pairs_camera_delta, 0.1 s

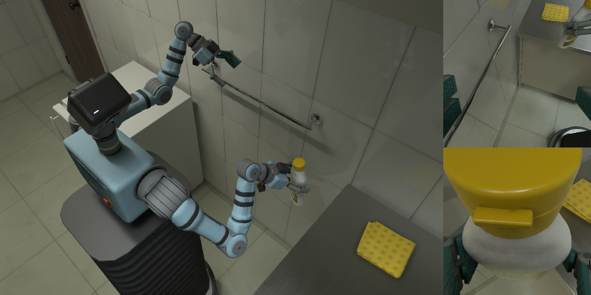R 274 112 1185, 83 18 53, 24 74 -63, 77. L 35 -269 1267, 73 64 25, -40 70 -59, 120. Camera 1182, -5 -66 -75

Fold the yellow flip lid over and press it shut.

R: position x=+8 y=+45 z=-27 rotation rx=+0.0 ry=+5.5 rz=+9.1 grip=-9 | L: position x=-1 y=+0 z=+0 rotation rx=+0.1 ry=-0.1 rz=-0.1
